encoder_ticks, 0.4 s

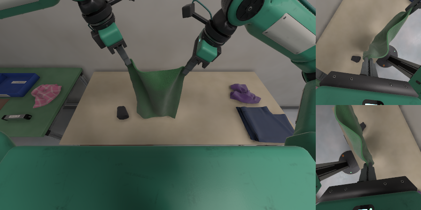R joints 92 44 -64 126 102 -91 10, 444 -105 1291, 12 33 -94, 96 -27 2, 3. L joints 116 44 -88 121 112 -84 15, 460 110 1320, 13 -22 -97, -90 -43 -2, 3. Torso joints 773. Base. Head 0 57. Camera 125 0 1550, 54 0 -84, 0 -100 0
3090,2546,1320,3483,3212,1009,2164,3,3368,2545,1051,3423,3317,1097,2213,3,773,0,0,2048,2049,2700

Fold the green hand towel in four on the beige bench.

3114,2515,1317,3463,3268,943,2089,0,3341,2542,1076,3439,3355,1063,2063,2,772,0,0,2048,2050,2699
